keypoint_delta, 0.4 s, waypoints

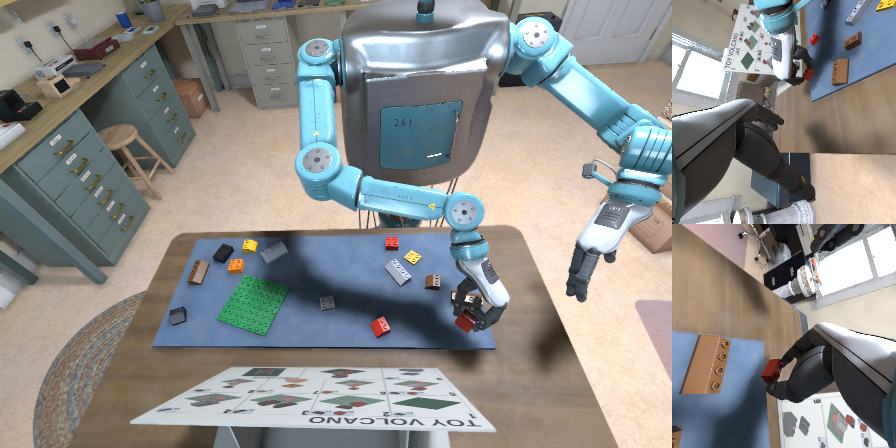R 210 616 292, -30 92 -25, 64 0 -77, 16, tips 15 23 124, 15 65 125, 6 44 65. L 419 528 327, 20 94 -28, 81 0 58, 96, tips 15 12 123, 21 -106 124, 4 -106 125. Base. Camera 685, -6 73 68, 100 9 0

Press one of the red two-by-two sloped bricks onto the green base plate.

R499500500507500489489500511t501514497i502487497m500500498 L500500500 B500499500
